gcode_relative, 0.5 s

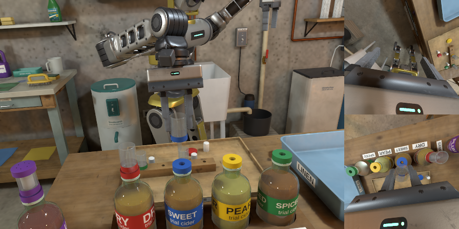R 427 -636 295, 20 -21 -96, -74 -68 0, 35. L 383 128 427, 0 0 -100, 0 -100 0, 110. Base. Camera 717 -1050 529, -55 74 -38, 82 57 -5

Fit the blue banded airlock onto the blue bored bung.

T1 G91 G1 X10.0 Y-8.1 Z-13.4 A0.0 B0.0 C0.0 S19.8
